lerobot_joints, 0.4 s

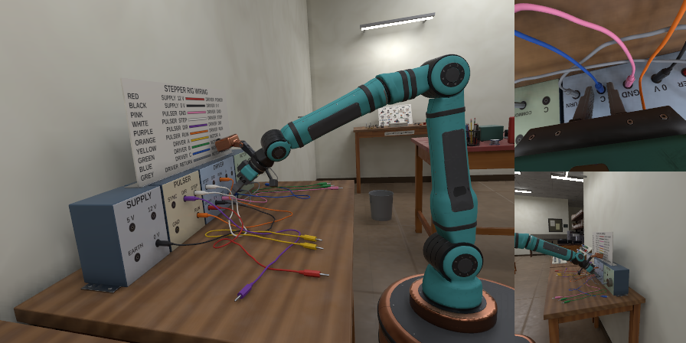R joints -34 0 112 -30 25 38, 691 367 55, 70 22 -68, -30 95 0, 25. Camera 3 1161 310, 58 -80 -18, -81 -57 -9
{"j1.pos": -33.8, "j2.pos": -0.2, "j3.pos": 112.4, "j4.pos": -29.5, "j5.pos": 24.7, "j6.pos": 38.2, "grip.pos": 22}

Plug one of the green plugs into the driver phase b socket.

{"j1.pos": -34.1, "j2.pos": -1.1, "j3.pos": 113.4, "j4.pos": -29.9, "j5.pos": 24.5, "j6.pos": 39.1, "grip.pos": 28}
